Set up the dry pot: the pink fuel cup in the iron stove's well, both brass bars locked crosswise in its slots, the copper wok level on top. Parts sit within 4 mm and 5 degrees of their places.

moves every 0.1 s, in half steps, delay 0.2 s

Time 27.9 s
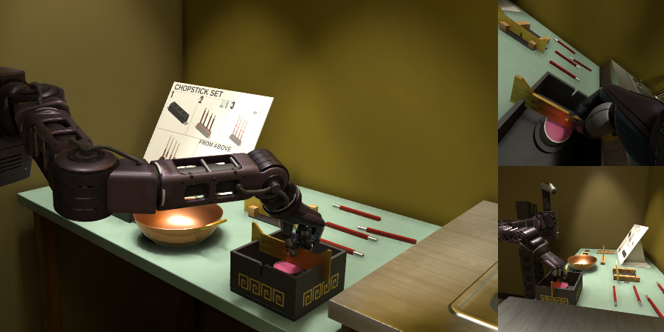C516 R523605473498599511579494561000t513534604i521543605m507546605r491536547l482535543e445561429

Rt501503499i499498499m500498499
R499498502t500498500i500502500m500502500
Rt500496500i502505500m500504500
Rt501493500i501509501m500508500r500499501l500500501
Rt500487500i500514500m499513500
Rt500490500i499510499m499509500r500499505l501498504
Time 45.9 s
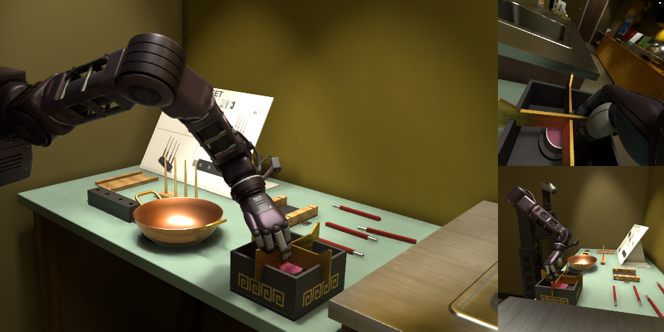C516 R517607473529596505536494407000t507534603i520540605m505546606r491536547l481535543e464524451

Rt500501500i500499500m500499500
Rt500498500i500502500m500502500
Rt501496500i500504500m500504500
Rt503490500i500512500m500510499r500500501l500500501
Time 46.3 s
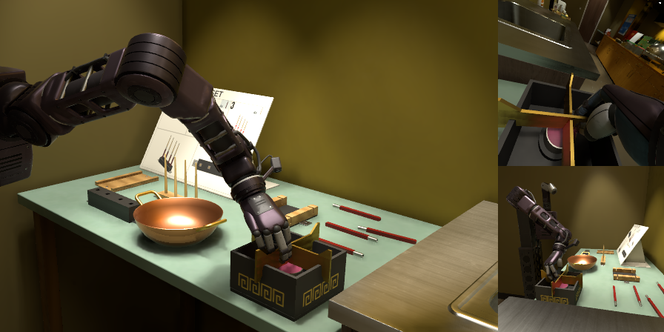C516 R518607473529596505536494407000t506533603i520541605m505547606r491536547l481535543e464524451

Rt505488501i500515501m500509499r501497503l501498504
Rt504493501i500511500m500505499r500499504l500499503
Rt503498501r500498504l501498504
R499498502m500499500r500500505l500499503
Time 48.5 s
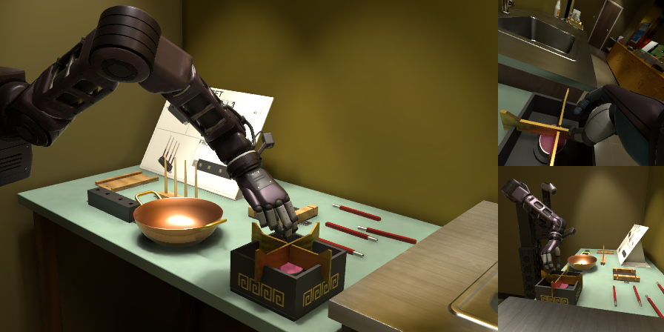C516 R517595472528596510549495413020t512523604i520556605m505556605r492534556l482533550e456515448

Rt500473498i498525498m499524501r497533545l498520538
Rt500479496i498517497m498523498r498555535l493549533
Rt500489497i499509497m499515497r499543516l494550516
Rm499508498r500523501l497532500
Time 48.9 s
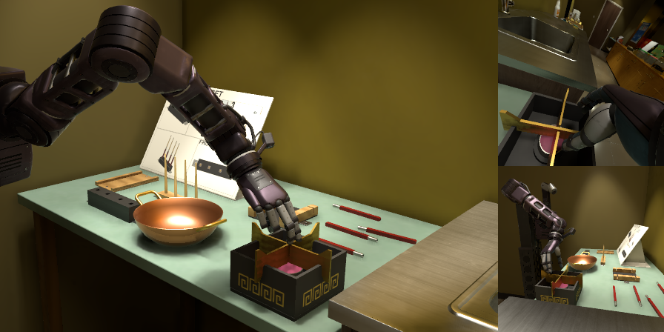C516 R517595472528596510549495413064t512501606i519580607m505575608r491540588l483533572e456515448

Rr500511498l500513496
Rl500507496
hold
Rt500503501i500499500m500497500r500499499l500499501
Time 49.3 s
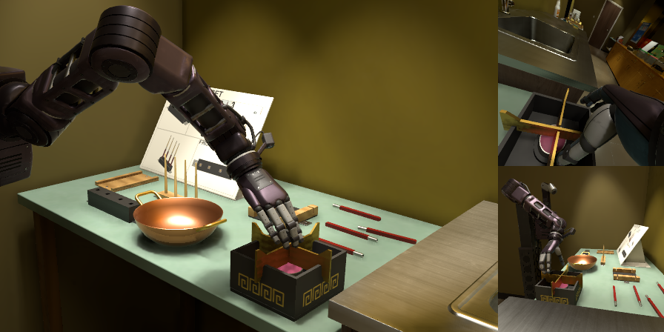C516 R517595472528596510549495413081t512490603i518586605m503589605r489585603l477583588e456515448

R499488502t500517501i500490500m500488500r500489500l500489505
R499474502m500488500r500489500
R496456509502496501500t500513500i500493499m500488500r500489500l500490503
R491444521504490505500t500512500i500492499m500488500r500489500l500488501
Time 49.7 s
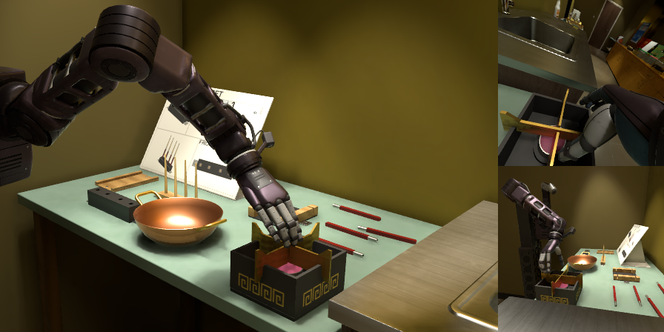C516 R517594472528596510549495413069t512499605i517579607m503582605r489583602l477579590e456515447

R484452538506482512500t500513500i500489500m500488500r500489500l500489500
R480470553508474516500t500507500i500488500m500488500r500488500l500491499
R477490563510470520500t500504500i500490500m500495500r500489500l500497500
R476502567511468521500t500503500m500495500r500495500l500498500
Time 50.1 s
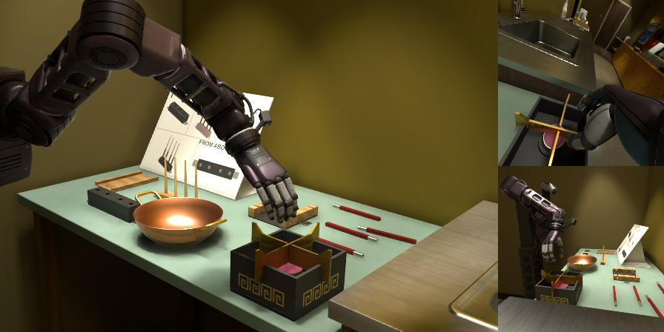C516 R515585476522596514555499417040t512515604i517567605m503567605r489569602l477565592e451511447

R475512569511466521500m500496500r500496500
R474516571511466521500t501504499i500497499m500498499
R474520571511466521500t501500500i500499500m500499500
R476520572511466521500t501505499i500497500m500499500
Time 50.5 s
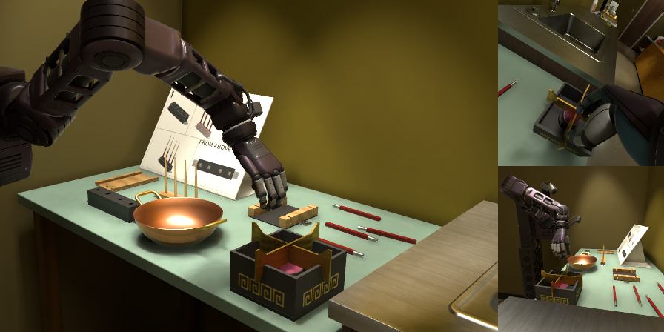C516 R510586489505597524571513431029t512518604i517560605m503561605r489561602l477562592e452511447

R474522573510464523500t501512498i500494499m500496500
R474522571510464523500t500499500i500501500m500499500
R473524572511466521500
R474524573511466521500
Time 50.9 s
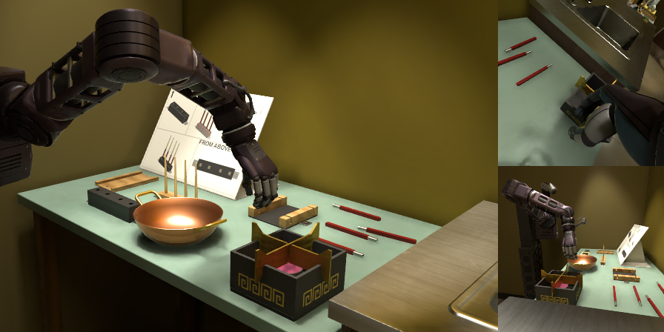C516 R505590503485594529581529450018t514526603i517555605m503558605r489560602l477562592e457516448

R474522573511466521500
R474522571511466521500
R475522569511468521500
R476524567510468520500
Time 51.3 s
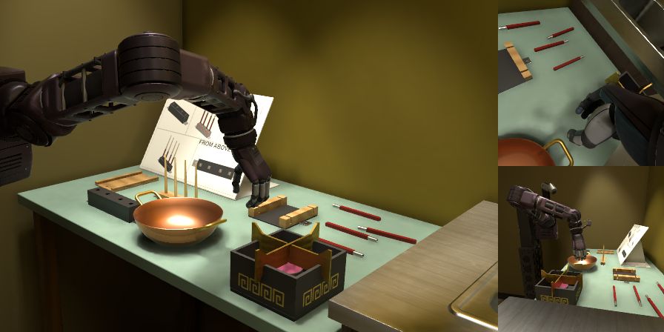C516 R499594516465589530585544471027t513519604i517559605m503559605r489560602l477562592e464523451

R477526563510470520500
R477526560508472519500
R477528560510472517500
R478532559510472517500
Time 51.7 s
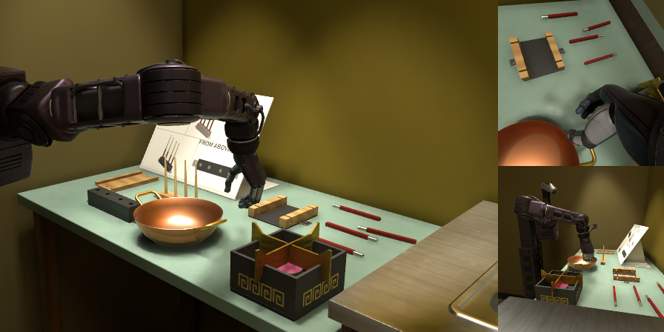C516 R495599528447581527582556492028t513519604i517559605m503559605r489560602l477562592e471534456

R481534548508478513500
R486532535506486509500
R493522520502492504500
hold
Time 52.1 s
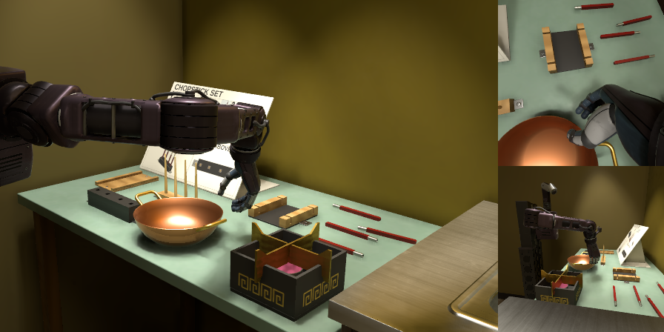C516 R491605538435573521576565508028t513519604i517559605m503559605r489560602l477562592e476547463

hold
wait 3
R498500499
hold
hold
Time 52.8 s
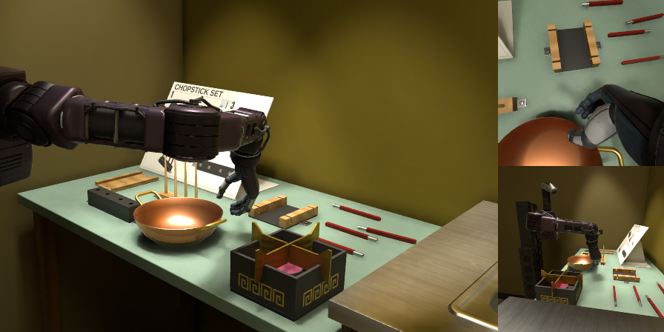C516 R490607540434572520575565511028t513519604i517559605m503559605r489560602l477562592e477551465

hold
R496506499t500504500i500495500m500495500r500494500l500495500
R491514498
R486526499502500501500i500495500r500494500l500495500
R481532498t500503500i500495500m500495500r500494500l500495500
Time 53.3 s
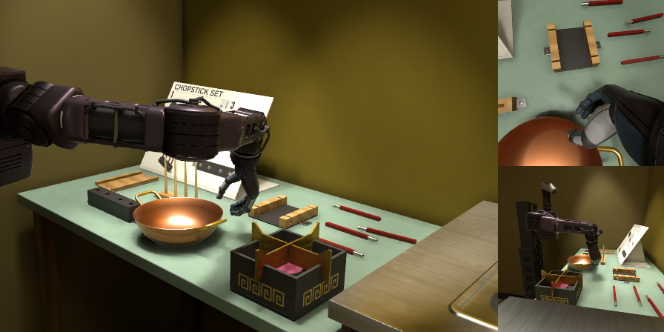C516 R490607539434572520575565511026t513520604i517558605m503558605r489559603l477561592e477550465

R478536499t500503500i500495500m500495500r500494500l500495500
R481536498i500495500m500495500r500494500l500495500
R484530498t499503500i500495500m500495500r500494499l500494500
R487522500t499503500i500495500m500495500r500494499l500494500
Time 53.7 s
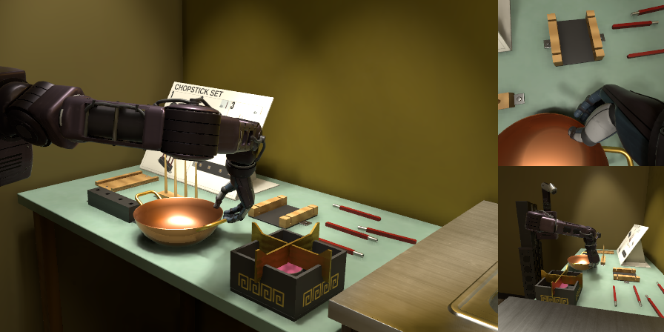C516 R487613539433572520574566511015t513524604i517551605m503552605r489550603l477554592e477550464

R493512500t500503500i500495500m500495500r500495500l500494500
Rt500504501i500494500m500501500r501500500l500495500
Rr500501500
Rt500505500i500499499
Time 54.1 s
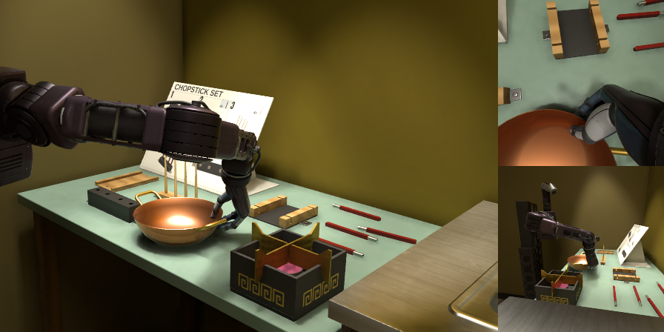C516 R485618539433572520574566511006t512527604i517546606m503547606r489544602l476547592e477551464

Rt500507500
Rt500505499i500497499m500499499l501499500
Rt501512495i499490497m500496498r500498499l501498500
R499500502t503522489i498484494m501493497r501497499
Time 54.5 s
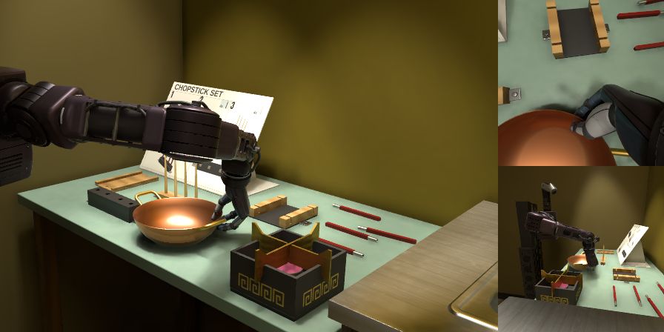C516 R485618539433572520574566511003t512531605i518545606m503549606r489545602l476543592e477551464

Rt504529484i498479490m501492496r501496498
Rt504528485
Rt504529485i494480490m500493497l500498500
hold
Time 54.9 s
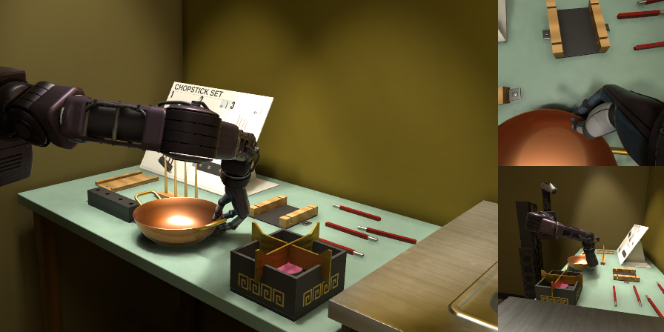C516 R485618539434572520575566511000t513534604i522543606m504546604r490543602l477542592e477551464

hold
R498488499
R498474499
R499452502
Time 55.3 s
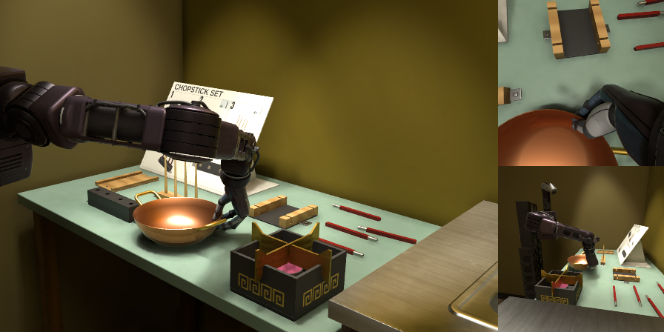C516 R485618539434572521575565511000t512534604i518544606m504546604r490544602l477540592e477551464

R499438502
R497440500t506528485i498477489m500491496l500499499
R498452499
R497472500
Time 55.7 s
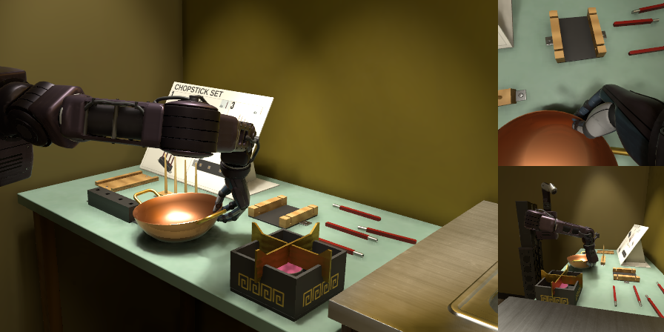C516 R485611539434573520575565511000t512535604i518545606m504547605r489545602l477540592e476548463

hold
hold
hold
hold
